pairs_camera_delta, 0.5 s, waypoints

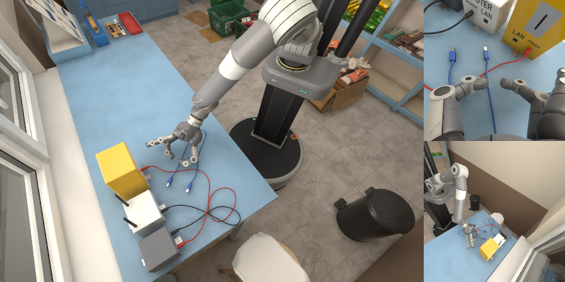R -150 81 864, -45 85 28, -86 -50 13, 22, tips 0 -24 158, 30 124 157, 0 21 160, -30 123 158. Camera 1561, 0 -55 -84

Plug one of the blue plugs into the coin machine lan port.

position x=+5 y=+49 z=-34 rotation rx=+0.0 ry=+15.0 rz=+23.4 grip=+1 thumb thumb_x=+0 thumb_y=-1 thumb_z=+1 index index_x=+0 index_y=+0 index_z=+0 middle middle_x=+0 middle_y=+0 middle_z=+0 ring ring_x=+0 ring_y=+2 ring_z=-1
